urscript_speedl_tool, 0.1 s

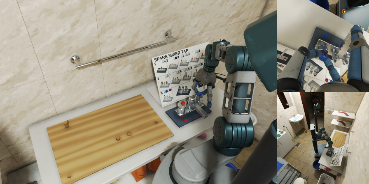R 362 779 872, -2 100 1, -98 -1 -17, 15, tips 0 -17 157, 106 0 152, 0 17 157, -102 0 153. Base. Camera 916, 1 67 74, 100 -2 0

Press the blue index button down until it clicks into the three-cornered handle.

speedl(in_tool([0.000, 0.000, 0.000, 0.00, 0.00, 0.00]), a=5)
rq_move(255)
set_thumb([0.000, 0.000, 0.000])
set_index([0.000, 0.000, 0.000])
set_middle([0.000, 0.000, 0.000])
set_ring([0.000, 0.000, 0.000])
set_base([0.000, 0.000, 0.00])
